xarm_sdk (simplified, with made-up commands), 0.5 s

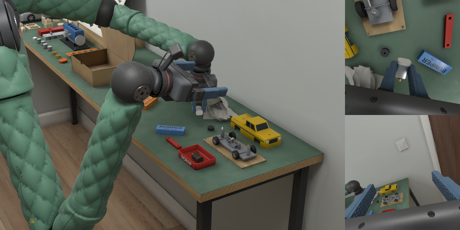R 537 -465 441, 92 33 -20, 29 -93 -21, 110. L 738 81 97, 2 9 -100, -98 21 0, 23. Base. Camera 71 -1605 935, 29 85 -43, 95 -32 0
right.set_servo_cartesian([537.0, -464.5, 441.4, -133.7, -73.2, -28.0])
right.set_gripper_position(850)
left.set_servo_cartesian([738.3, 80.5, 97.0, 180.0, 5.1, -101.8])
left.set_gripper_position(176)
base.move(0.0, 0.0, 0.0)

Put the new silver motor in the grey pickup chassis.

right.set_servo_cartesian([536.8, -464.9, 441.3, -133.9, -73.2, -27.8])
left.set_servo_cartesian([783.7, -30.4, 100.3, 180.2, 6.3, -85.5])
left.set_gripper_position(1)
base.move(0.1, 0.0, 0.0)
